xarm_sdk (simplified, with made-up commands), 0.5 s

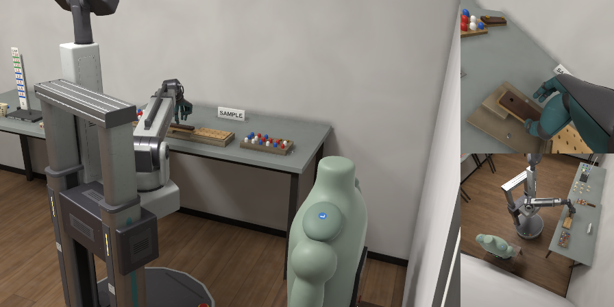R 573 389 860, 0 1 -100, 94 35 0, 46, tips 15 17 122, 24 77 123, 6 78 122, -8 31 78, -18 32 70. Base. Camera -931 -1347 1673, 67 62 -40, 69 -73 2
arm.set_servo_cartesian([573.1, 389.0, 860.3, 179.8, -0.3, 110.5])
arm.set_gripper_position(422)
arm.move_thumb(15.1, 16.6, 121.7)
arm.move_index(23.7, 77.5, 122.6)
arm.move_middle(6.2, 78.2, 122.5)
arm.move_ring(-8.5, 31.5, 78.3)
arm.move_little(-18.5, 32.3, 70.3)
base.move(0.0, 0.0, 0.0)

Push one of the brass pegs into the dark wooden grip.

arm.set_servo_cartesian([573.5, 388.2, 877.2, 179.8, -0.3, 110.5])
arm.set_gripper_position(424)
arm.move_thumb(15.2, 16.7, 121.7)
arm.move_index(23.7, 79.5, 122.6)
arm.move_middle(6.2, 77.2, 122.5)
arm.move_ring(-8.5, 31.4, 78.2)
arm.move_little(-17.4, 32.0, 69.7)
base.move(0.1, 0.0, 0.0)
